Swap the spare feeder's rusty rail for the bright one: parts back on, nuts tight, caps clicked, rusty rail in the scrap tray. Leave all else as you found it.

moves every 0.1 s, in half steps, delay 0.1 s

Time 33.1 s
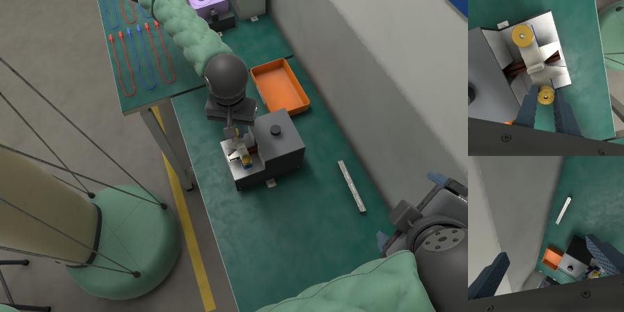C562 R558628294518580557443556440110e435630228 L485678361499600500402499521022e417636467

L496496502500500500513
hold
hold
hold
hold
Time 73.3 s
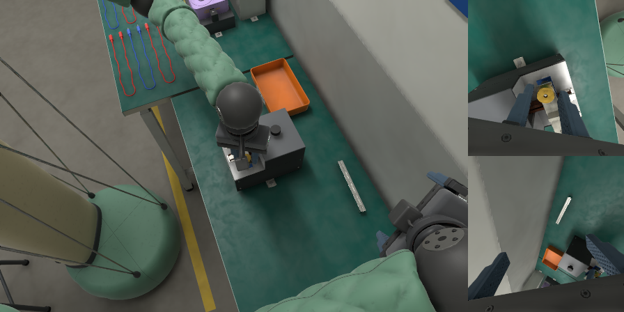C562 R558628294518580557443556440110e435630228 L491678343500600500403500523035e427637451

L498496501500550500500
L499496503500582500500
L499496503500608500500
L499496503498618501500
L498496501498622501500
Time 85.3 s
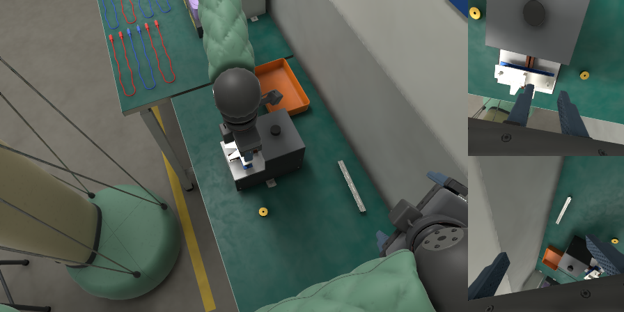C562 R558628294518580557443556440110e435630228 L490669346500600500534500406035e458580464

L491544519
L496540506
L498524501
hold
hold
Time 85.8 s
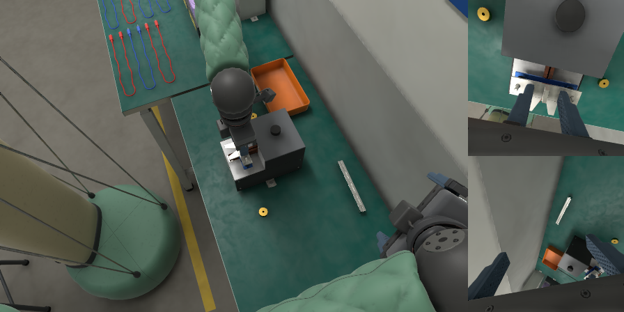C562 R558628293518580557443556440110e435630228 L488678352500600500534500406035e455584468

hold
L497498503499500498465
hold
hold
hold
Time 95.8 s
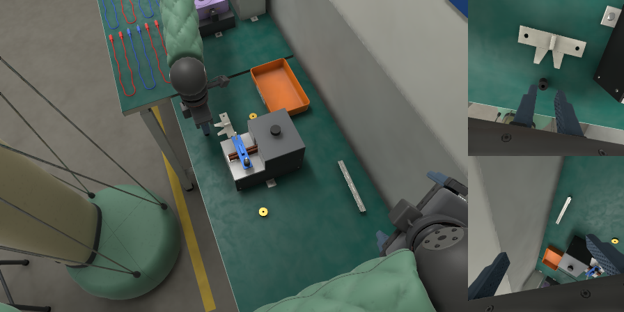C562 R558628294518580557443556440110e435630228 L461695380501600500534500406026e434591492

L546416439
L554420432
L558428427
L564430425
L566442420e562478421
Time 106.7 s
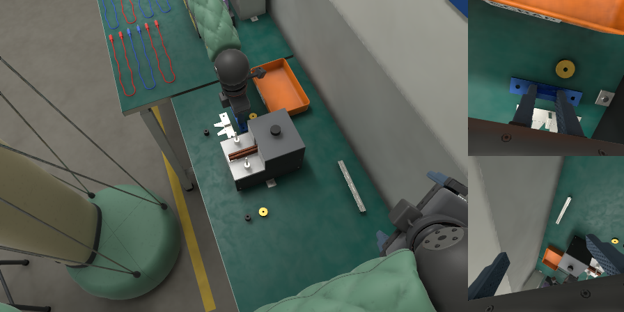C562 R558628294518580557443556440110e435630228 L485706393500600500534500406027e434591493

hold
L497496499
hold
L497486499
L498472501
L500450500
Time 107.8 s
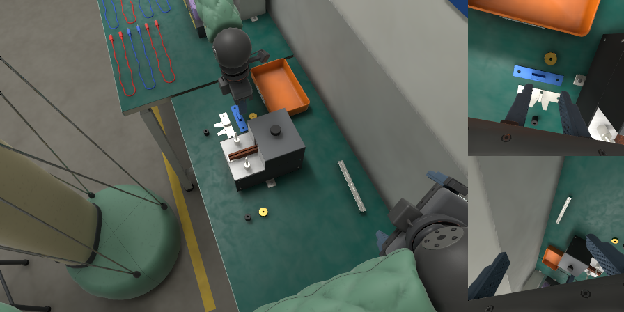C562 R558628294518580557443556440110e435630228 L487686390500600500534500406038e435583495

L550416433
L555428429e562474437
L559438423e565478427
L558450421e560492420
L553470425e551504422
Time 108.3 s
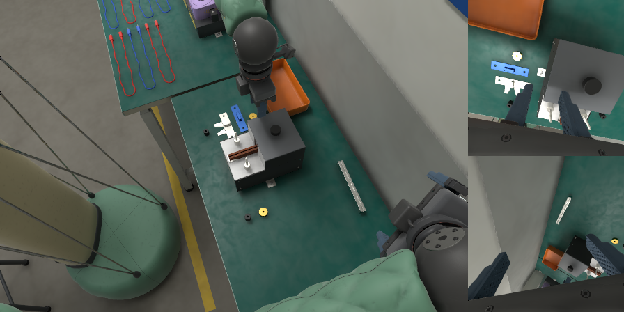C562 R558628294518580557443556440110e435630228 L502667372500600500534500406038e448575483

L544494440
L527520462
L513538484
L503544497
L498536501
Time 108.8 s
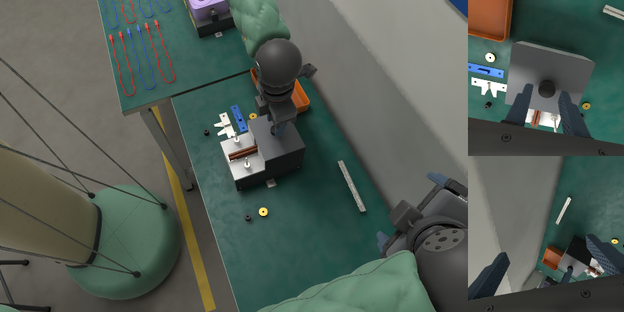C562 R558628294518580557443556440110e435631228 L510671360500600500534500406038e456578470

L496518502
hold
L498498501
hold
L499498503500500500462
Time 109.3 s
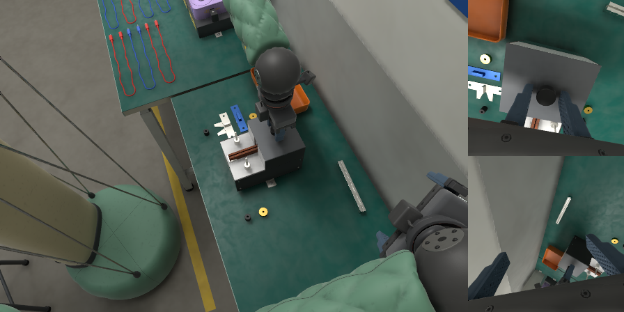C562 R558628294518580557443556440110e435631228 L510675360500600500534500406038e456580468

hold
hold
hold
L496496502
L496486502
L498472501
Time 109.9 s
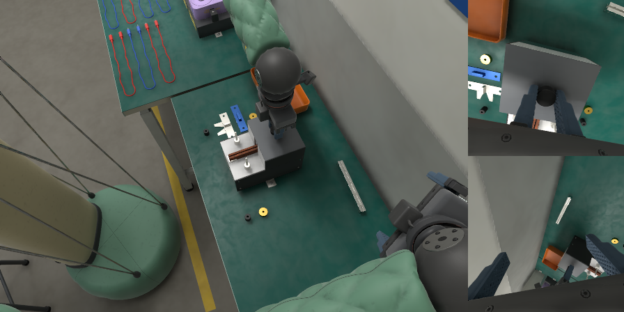C562 R558628294518580557443556440110e435631228 L510675360500600500534500406025e456580468

L502454495
L509442485
L526440463
L540448442
L552462423
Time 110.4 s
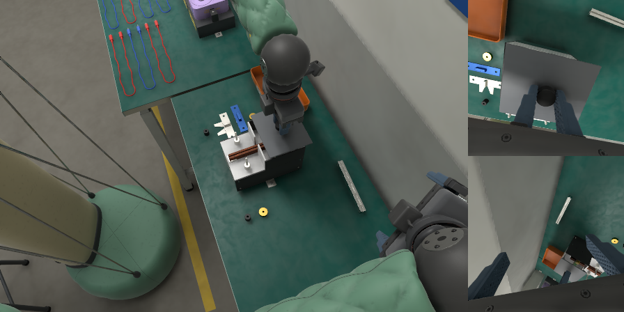C562 R558628294518580557443556440110e435631228 L514663355500600500534500406025e459576466

L558474417
L559492414
L556506417
L551526426
L539544444
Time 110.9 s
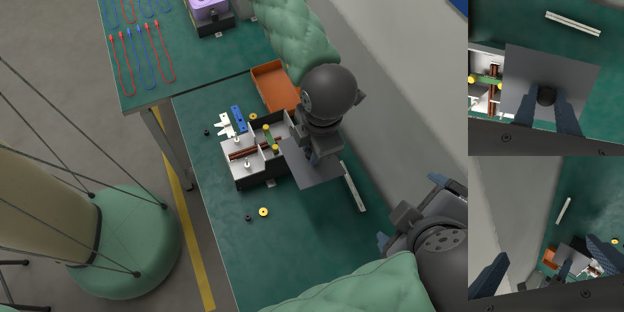C562 R558628293518580557443556440110e435631228 L529661333499600500534501406025e468575443

L523566466
L509582485
L500596500
L497600503
L497602503
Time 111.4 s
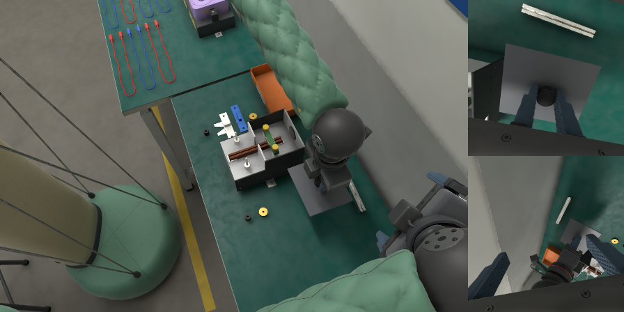C562 R558628294518580557443556440110e435631228 L534681326499600500534500406025e469585429

L498598501
L498576501
L497554503
L496532502
L496520502
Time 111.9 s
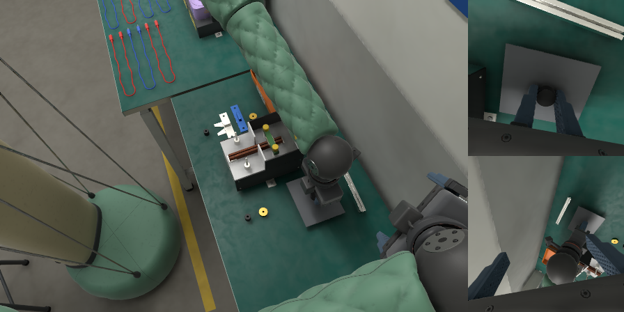C562 R558628293518580557443556440110e435631228 L534702326500600500534500406025e465596422

hold
hold
hold
L496498502500500500513
hold
hold
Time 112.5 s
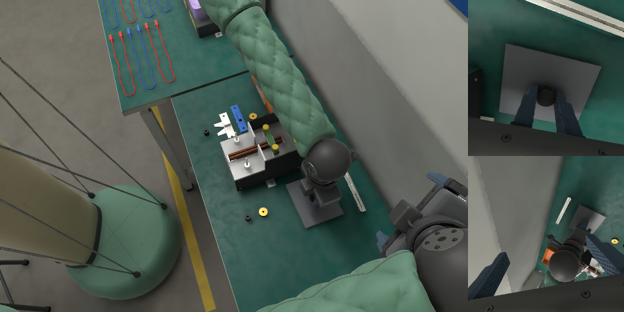C562 R558628294518580557443556440110e435631228 L534704326500600500534500406033e465598421

hold
hold
L499484503
L499468503
L499448503
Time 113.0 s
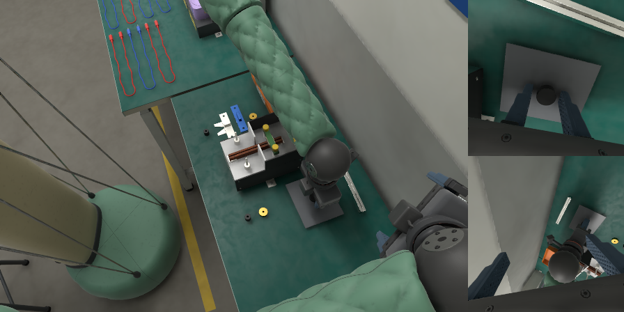C562 R558628294518580557443556440110e435631228 L534702326500600500534500406038e465598421

L495432504
L488412514
L478400529
L463406546
L451418564
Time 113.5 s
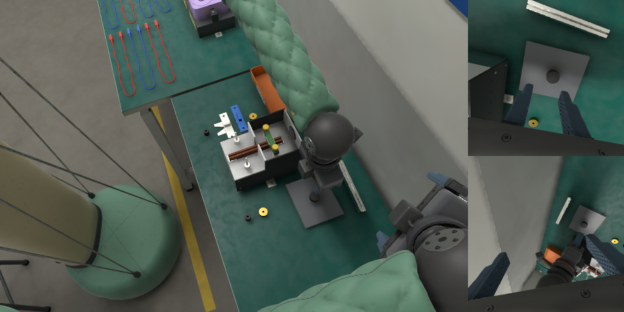C562 R558628294518580557443556440110e435631228 L531683330500600500534500406038e467588431

L442436579
L436452586
L430472591
L430482591
L433492587
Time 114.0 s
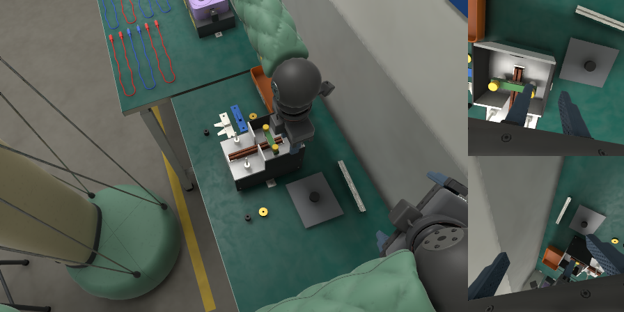C562 R558628294518580557443556440110e435631228 L516670350500600500534500406038e462579457

L439498580
L452502562
L468502542
L484500520
hold
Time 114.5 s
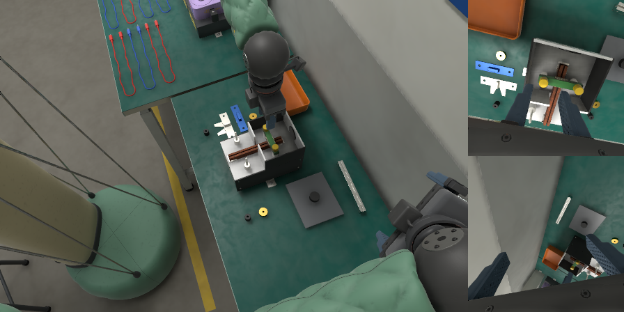C562 R558628294518580557443556440110e435631228 L505670366500600500534500406038e453577475

L498498501
hold
L496498502500500500488
L496506502
L496518502499502498500
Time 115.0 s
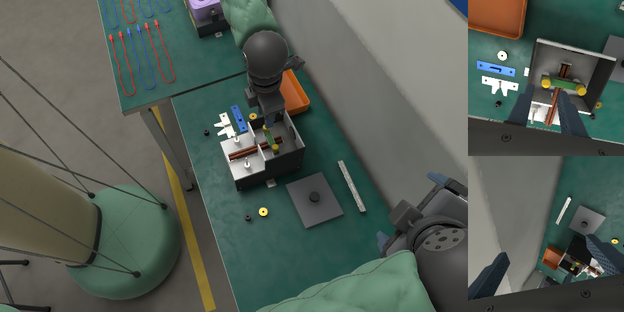C562 R558628294518580557443556440110e435631228 L504670366500600500534500406026e453577476

L498534501
L498544501
L496544502
L497530503
L499514503
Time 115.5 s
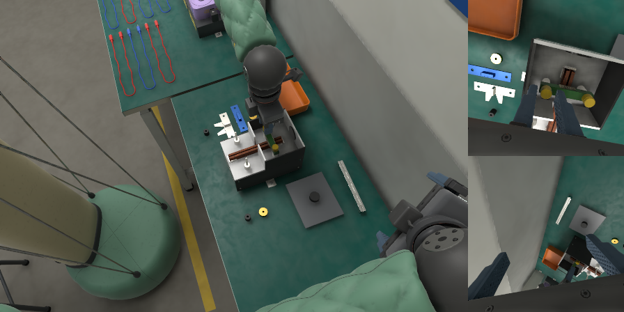C562 R558628294518580557443556440110e435631228 L504680366500600500533500406026e452582474

hold
L496498502
hold
L496498502500500500474
hold
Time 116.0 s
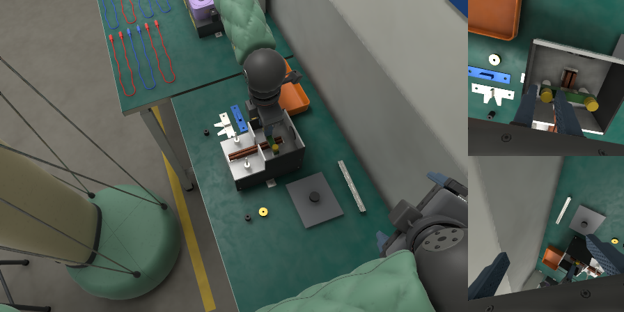C562 R558628294518580557443556440110e435631228 L504681366500600500533500406026e452583474

hold
hold
L499496503
L499486503
L499472503
L496452506
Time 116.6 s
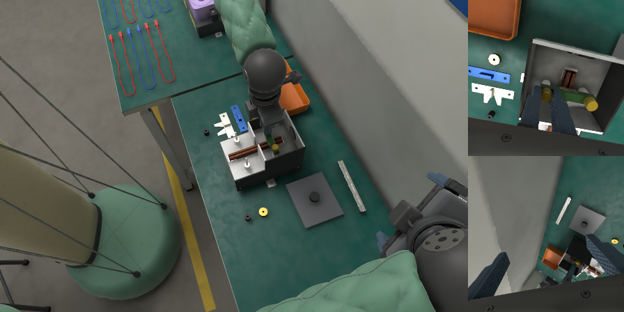C562 R558628294518580557443556440110e435631228 L504680366500600500533500406015e452583474

L493448514
L485460537
L477480564
L470506587
L466526599
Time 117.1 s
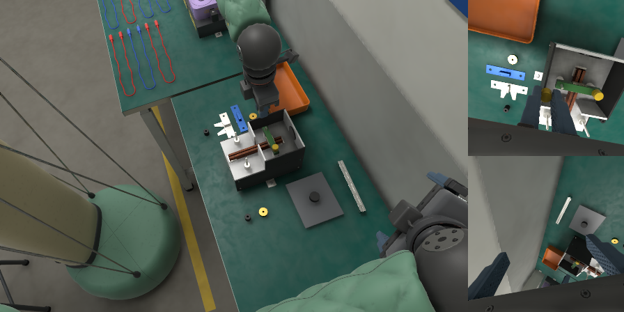C562 R558628294518580557443556440110e435631228 L501672375501600500533500406015e449577482

L466544599
L467556592
L472566582e462516533
L474576572
L477584560
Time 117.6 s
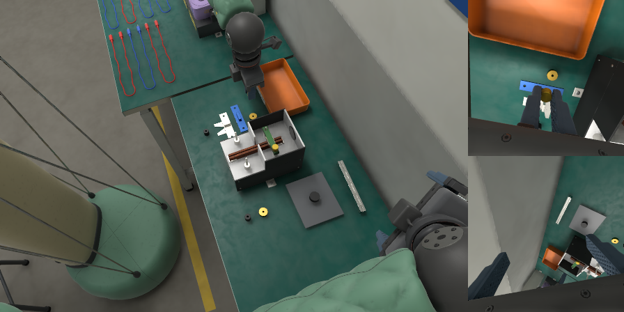C562 R558628294518580557443556440110e435631228 L494686399500600500533500406015e435579498

L483586542
L489576524
L495558509
L499536503500500500500
L497522499
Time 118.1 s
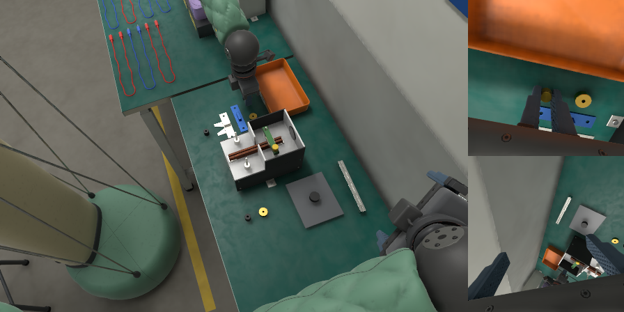C562 R558628294518580557443556440110e435631228 L491705407500600500533500406015e430587499

L497508499
hold
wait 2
L498498501
hold
hold
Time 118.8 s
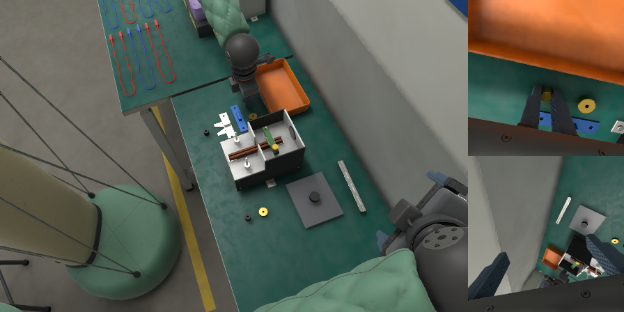C562 R558628294518580557443556440110e435631228 L491707407500600500533500406015e430588498

hold
L497498499500500500511
hold
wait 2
L500496500
L499486498
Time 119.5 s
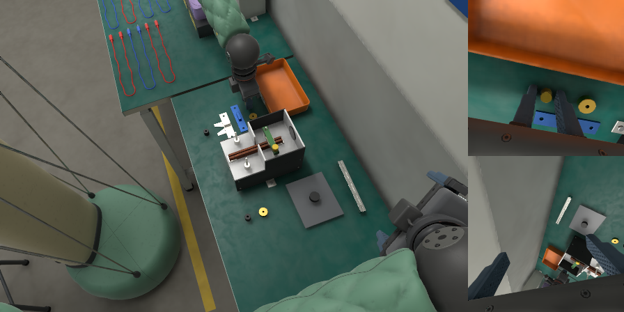C562 R558628294518580557443556440110e435631228 L491707407500600500533500406026e430588498

L499474498
L498454496
L498438494
L505418481
L511408460
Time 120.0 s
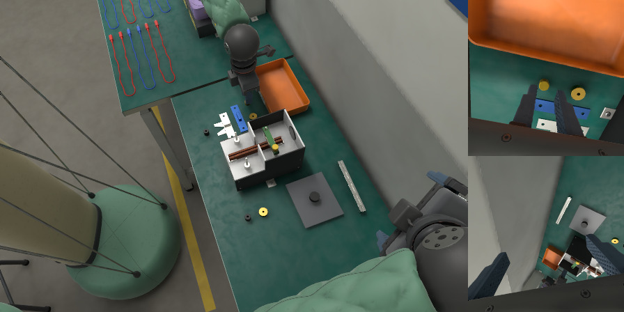C562 R558628294518580557443556440110e435631228 L491697406500600500533500406026e429585500

L519410438
L524416423
L527428410
L530436407e566488431
L531444400e570490420
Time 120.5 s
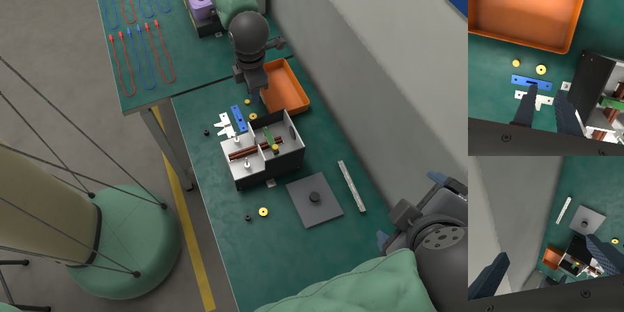C562 R558628294518580557443556440110e435631228 L497677388500600500533500406026e438578494

L532452397
L531466393
L533476395
L530496402
L526516417
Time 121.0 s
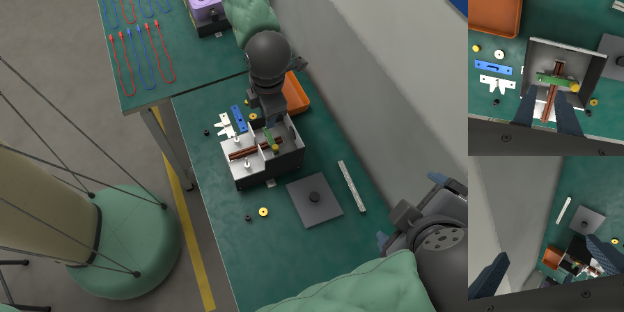C562 R558628294518580557443556440110e435631228 L506668361499600500533500406026e454577474

L515538448
L508550477
L500552496
L498542501
L497522503
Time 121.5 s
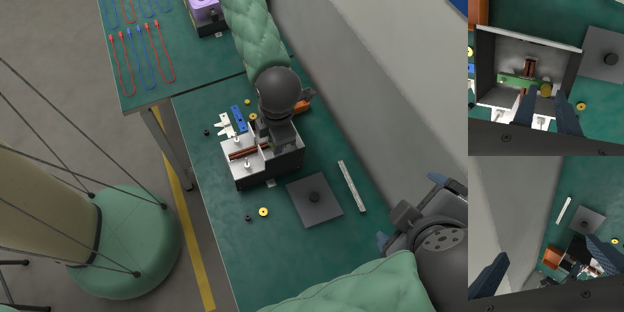C562 R558628294518580557443556440110e435631228 L510679351499600500533500406026e459584461

L496510502
hold
hold
L498496501500500500474
hold
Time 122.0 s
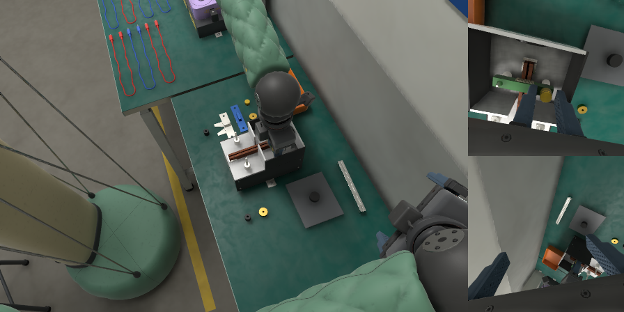C562 R558628293518580557443556440110e435631228 L510681351500600500533500406026e458585460

hold
hold
hold
L498488501
L498474501
L498456496
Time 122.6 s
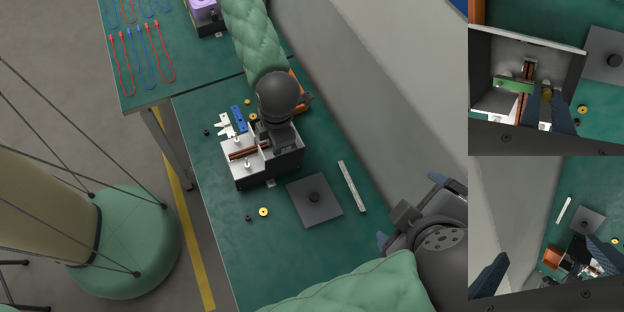C562 R558628294518580557443556440110e435631228 L510681351499600500533500406015e458585460

L499444487
L501458462
L507480434
L509514414
L508542407
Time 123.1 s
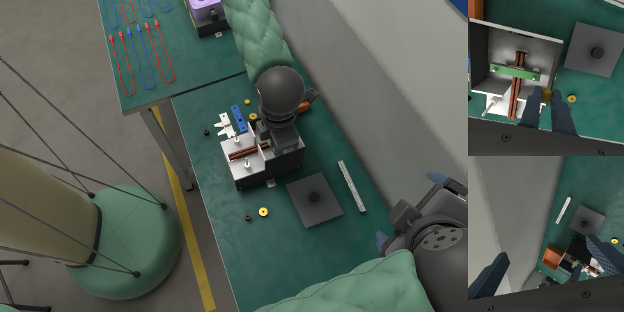C562 R557628294518580557443556440110e435631228 L510672344499600500533500406015e462582455

L508568421499498498500
L506584437
L502596458
L500598474
L497588488
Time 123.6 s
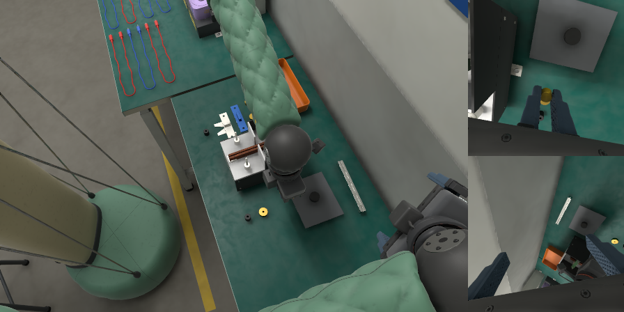C562 R558628294518580557443556440110e435631228 L513691324499600500534500406015e464593434

L497568497
L498544501
L499526503
L499510503
L498502501
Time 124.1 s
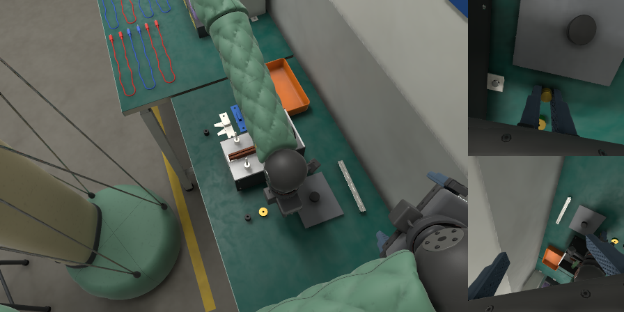C562 R558628294518580557443556440110e435631228 L513707322500600500534500406015e462602428

hold
hold
L498498501
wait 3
L499498503500500500511
hold
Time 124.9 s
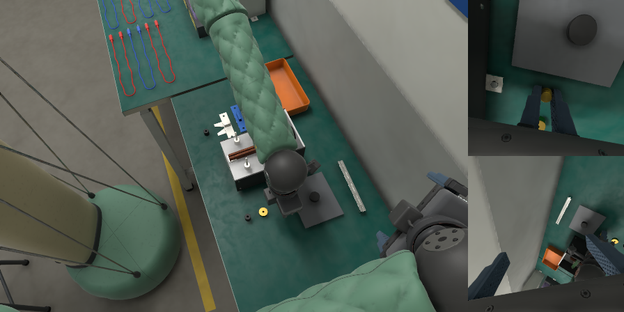C562 R558628294518580557443556440110e435631228 L513707322500600500534500406015e462602427

hold
L496496502
L496492502
L497482503
L499470503
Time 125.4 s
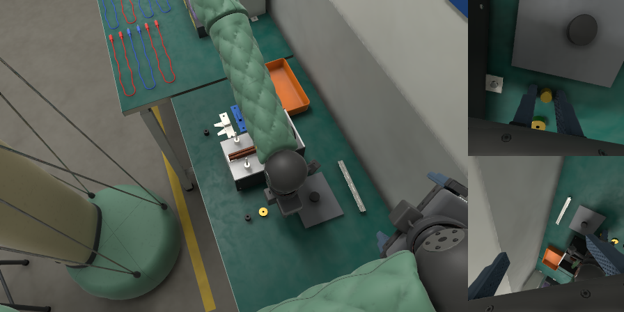C562 R558628294518580557443556440110e435631228 L513707322500600500534500406026e462602428

L499450503
L497432503500496500500
L495412513500486500500
L492400523500474500500
L492400538500456500500
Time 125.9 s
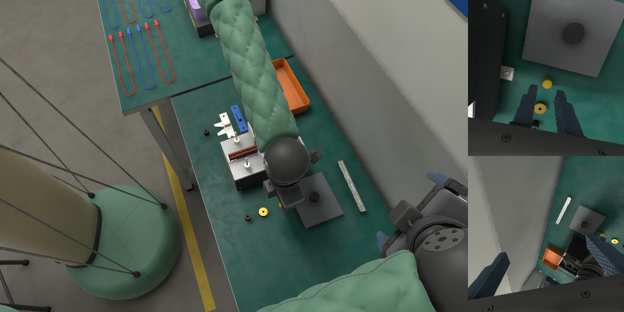C562 R558628294518580557443556440110e435631228 L513694323500600500537500407026e464595433

L490414548500444500500
L488426559500432500500
L487442562500424500500
L487456566501418502500
L486468569501416502500
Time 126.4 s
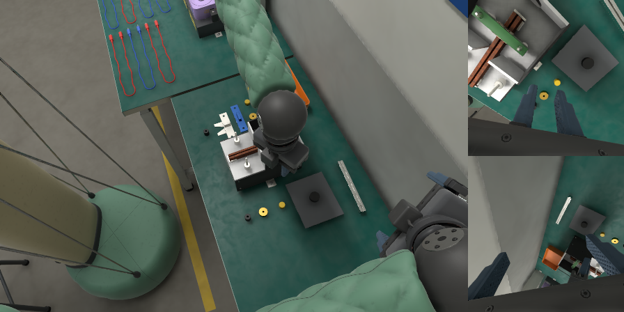C562 R558628294518580557443556440110e435631228 L511673336501600500579499439026e462588449

L485482572500414500500
L485496572500412500500
L485516567500418500500
L490534559500428500500
L491552541500450500500
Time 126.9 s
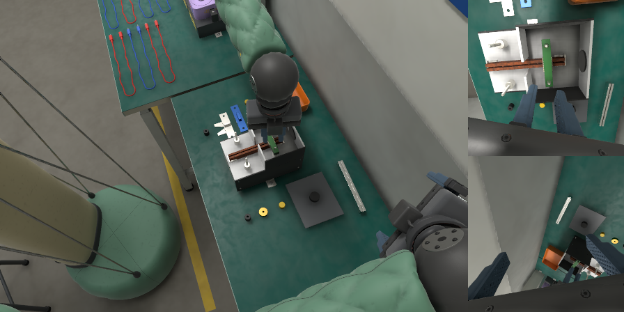C562 R558628294518580557443556440110e435631228 L508670353500600500600500510026e453591466

L494556522500474500500
L495550509
L497538503
L498518501
hold
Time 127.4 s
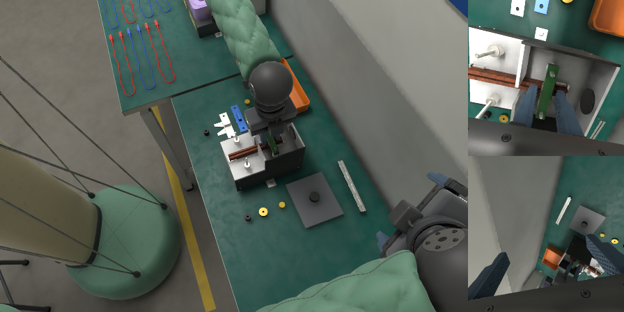C562 R558628294518580557443556440110e435631228 L507683359500600500594500533026e448599468

hold
L499498503500500500474
hold
L498498501
hold
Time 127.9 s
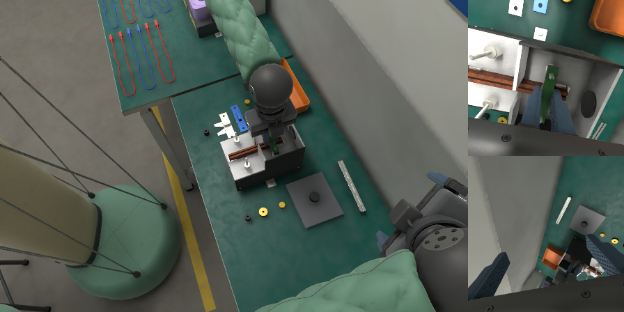C562 R558628294518580557443556440110e435631228 L507684359500600500594500533013e448599468

L498494501
L498484501
L496468502
L496452502
L495442504500502500500
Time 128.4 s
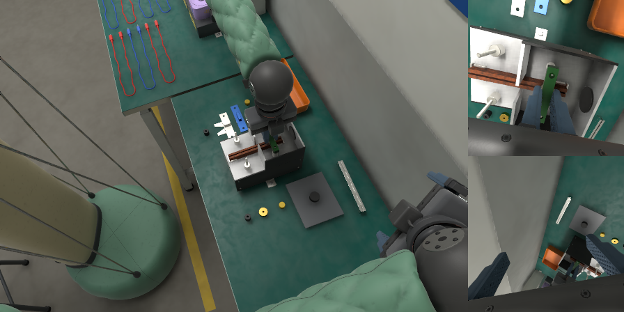C562 R558628294518580557443556440110e435631228 L507680359500600500594500533013e449598468

L489446515500512500500
L476456530500524500500
L462472549500542500500
L449490565500556500500
L444506572500562500500
